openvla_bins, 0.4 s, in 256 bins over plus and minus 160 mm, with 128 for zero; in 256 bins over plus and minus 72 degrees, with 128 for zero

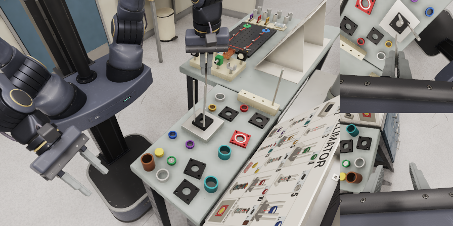R -170 151 508, 64 71 30, -46 67 -58, 48. L 107 -128 669, 10 69 72, -99 -1 14, 5. Base. Camera 630, -9 -69 -72

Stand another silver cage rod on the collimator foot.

128 128 128 128 128 128 110 120 139 137 127 126 126 5 128 128 128
